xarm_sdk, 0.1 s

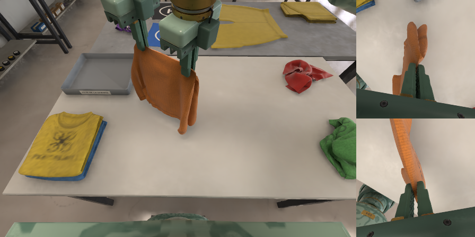R 444 -23 287, 10 -1 -100, 77 -63 8, 7. L 538 91 290, 9 -2 -100, 77 -63 8, 3. Base. Head 0 56. Camera 157 0 512, 56 0 -83, 0 -100 0
right.set_servo_cartesian([444.4, -23.2, 286.8, 175.4, -3.2, 50.9])
right.set_gripper_position(58)
left.set_servo_cartesian([538.3, 91.1, 290.1, 175.6, -2.4, 50.9])
left.set_gripper_position(23)
base.move(0.0, 0.0, 0.0)
head.move(-0.1, 56.0)

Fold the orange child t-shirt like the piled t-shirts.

right.set_servo_cartesian([428.3, -10.1, 284.3, 176.5, -2.9, 45.4])
right.set_gripper_position(62)
left.set_servo_cartesian([532.2, 95.2, 286.6, 176.7, -2.1, 45.3])
left.set_gripper_position(12)
base.move(0.1, -0.2, 0.0)
head.move(-0.1, 56.1)
